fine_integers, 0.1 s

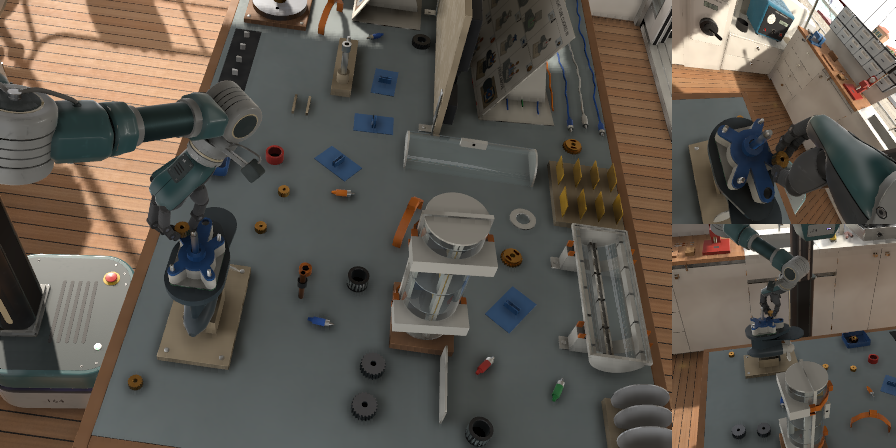R 445 -324 239, 1 -1 -100, -85 -52 0, 18, tips 16 32 123, 24 65 125, 6 65 124, -10 42 56, -22 42 51. Camera 596 -1042 1163, 9 62 -78, 100 -3 9
44458,-32424,23926,27366,-15320,171,1787,1626,3225,12304,2351,6504,12489,592,6519,12443,-970,4241,5592,-2206,4216,5062

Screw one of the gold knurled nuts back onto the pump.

44437,-32401,23455,27096,-15794,147,317,1693,4474,11919,2256,5854,12331,585,5989,12214,-979,4257,5579,-2162,4176,5094
